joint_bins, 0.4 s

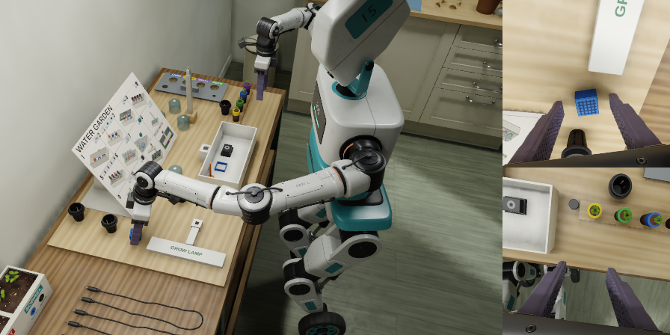R joints 132 82 -111 135 -71 101 -112, 290 -322 190, 0 0 -100, -25 -97 0, 60. L joints 81 20 -83 45 -106 74 28, 692 222 41, 26 1 -97, -4 100 0, 68. Torso joints 327. Base. Camera 425 1026 1148, -6 -70 -71, -100 3 6

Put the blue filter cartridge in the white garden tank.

128 128 128 128 128 128 128 120 128 128 128 128 128 128 128 53 128 128 128 128
